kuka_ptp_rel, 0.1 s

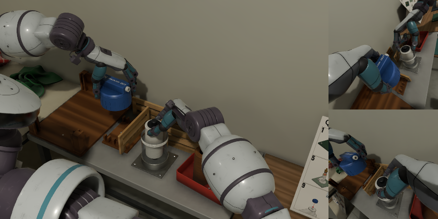R joints 8 87 38 137 98 -42 55, 557 -223 167, -6 71 -70, 100 8 0, 31, tips 22 23 153, 22 92 155, 9 56 78. L joints 136 37 -74 123 84 -75 41, 597 -59 230, 0 0 -100, -66 75 0, 93, tips 22 -3 154, 30 -119 155, 6 -115 155. Torso joints 272. Camera -311 -594 983, 73 29 -62, 37 -93 0

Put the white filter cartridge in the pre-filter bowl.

R: PTP_REL {A1 -0.27, A2 -0.37, A3 -0.39, A4 0.15, A5 -0.55, A6 0.23, A7 -0.16}
R: GRIP(15.6)
L: GRIP(78.1)
